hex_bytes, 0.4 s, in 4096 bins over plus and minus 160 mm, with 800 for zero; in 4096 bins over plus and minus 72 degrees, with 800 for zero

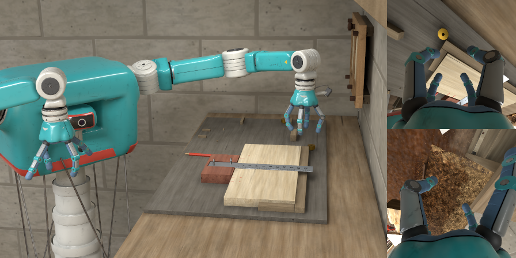R -338 503 1373, 1 100 0, 81 -1 -59, 70, tips 0 -42 123, 96 0 108, 0 42 123, -96 0 109. L 329 547 1805, -1 100 0, 93 1 -38, 69, tips 0 45 124, 37 0 124, 0 -37 124, -37 0 124. Base. Camera 645, -1 29 96, 100 3 0

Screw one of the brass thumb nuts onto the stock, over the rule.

8008008008008008007178008008008008008008008008008008008009F28CA9C67FA7F866EAA68007767E77568007C18008B57C28AB8007C1800800800
